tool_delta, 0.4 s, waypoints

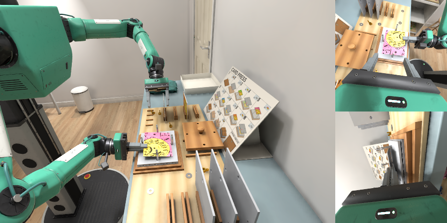R -132 495 551, 99 15 6, -15 99 0, 1. L -70 383 714, 4 72 -70, -100 0 -5, 75. Base. Camera 1360, -4 51 86, 100 7 0

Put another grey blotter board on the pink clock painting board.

R500501496500500500512 L500500500 B500500500
